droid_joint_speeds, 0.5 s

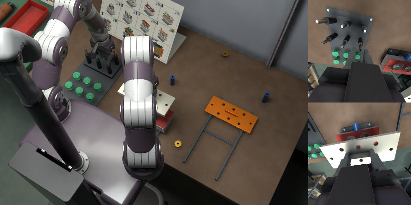R joints -32 22 33 104 -1 22 32, 349 -9 228, 0 -1 -100, 1 -100 1, 60. L joints 12 43 27 90 0 20 -12, 447 270 152, 0 0 -100, 0 -100 0, 25. Torso joints 918. Base. Camera -249 -457 1573, 38 26 -89, 52 -85 -3

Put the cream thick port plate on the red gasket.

[-0.02, 0.02, 0.01, -0.01, 0.01, -0.02, 0.01, 0.47, 0.00, 0.00, 0.00, 0.00, 0.00, 0.00, -0.01, 0.73, 0.000, 0.000, 0.000, 0.000]
